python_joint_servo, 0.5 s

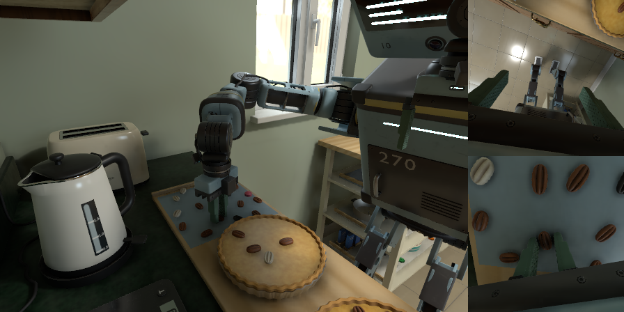R joints 131 44 -114 90 101 -78 118, 553 -283 25, -1 -1 -100, -97 -26 1, 25. L joints 145 28 -80 115 -56 99 -88, 339 82 251, 0 0 -100, 0 -100 0, 110. Torso joints 419. Base. Camera 875 185 413, -58 -73 -37, -78 63 -1
right.servo_j([2.282, 0.766, -1.988, 1.571, 1.769, -1.358, 2.052])
right.gripper.move(0.025)
left.servo_j([2.532, 0.495, -1.404, 2.013, -0.976, 1.724, -1.537])
left.gripper.move(0.110)
torso.move(0.419)
base.move(0.000, 0.000, 0.000)

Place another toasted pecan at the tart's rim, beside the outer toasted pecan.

right.servo_j([2.296, 0.766, -1.978, 1.568, 1.779, -1.378, 2.049])
right.gripper.move(0.000)
left.servo_j([2.532, 0.496, -1.404, 2.014, -0.976, 1.724, -1.537])
